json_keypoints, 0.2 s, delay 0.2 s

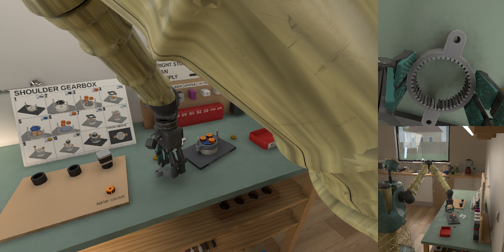R 323 -644 863, 0 1 -100, 42 -91 -1, 73. Camera 365 -162 1263, -20 -86 -47, -97 24 -3
{"arm": {"points": [323.1, -644.7, 982.6, 303.6, -601.5, 862.9, 342.5, -685.7, 862.2]}}

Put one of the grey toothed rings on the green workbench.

{"arm": {"points": [322.3, -643.6, 959.2, 305.2, -604.9, 839.4, 340.3, -680.7, 839.0]}}
